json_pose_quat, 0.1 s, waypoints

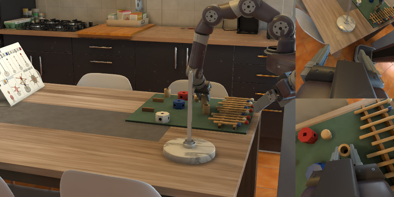R 188 -555 803, -55 -39 -74, -58 82 0, 33. L 515 258 1042, 8 -74 -67, -100 -9 -1, 94. Base. Camera 1432 1229 1445, -44 -85 -29, -89 46 -1
{"right": {"position": [0.188, -0.555, 0.803], "rotation": [0.341, 0.282, -0.890, 0.110], "gripper": 0.033}, "left": {"position": [0.515, 0.258, 1.042], "rotation": [0.270, 0.675, -0.616, 0.302], "gripper": 0.094}, "base": [0.000, 0.000, 0.000]}

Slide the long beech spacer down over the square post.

{"right": {"position": [0.190, -0.553, 0.823], "rotation": [0.342, 0.283, -0.889, 0.109], "gripper": 0.023}, "left": {"position": [0.515, 0.259, 1.042]}}
